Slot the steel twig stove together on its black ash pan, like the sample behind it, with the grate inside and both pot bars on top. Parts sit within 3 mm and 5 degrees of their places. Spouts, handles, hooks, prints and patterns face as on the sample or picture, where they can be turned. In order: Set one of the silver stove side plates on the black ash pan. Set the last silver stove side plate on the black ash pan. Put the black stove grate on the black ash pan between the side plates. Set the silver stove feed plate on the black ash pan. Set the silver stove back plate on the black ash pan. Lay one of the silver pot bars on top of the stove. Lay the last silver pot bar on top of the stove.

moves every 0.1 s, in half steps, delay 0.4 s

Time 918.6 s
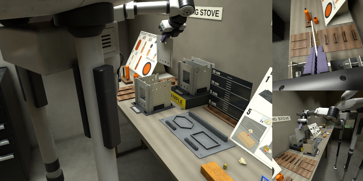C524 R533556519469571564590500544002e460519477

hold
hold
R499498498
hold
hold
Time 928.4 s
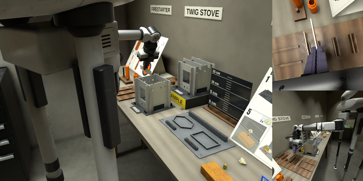C524 R511598554483590541592500539001e444541481

R522486415
R521496413
R521502413498498501500
R520508416
R522514420
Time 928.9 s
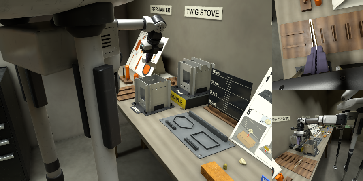C524 R515585537481589541590499545001e443531478

R519516430
R516516444
R510514462
R505508476
R503504489
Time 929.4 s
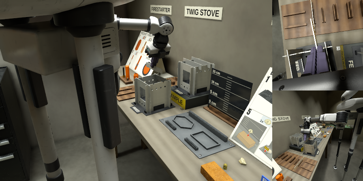C524 R521586514480589540589500545001e443528477

hold
hold
hold
R498504501
R498508501
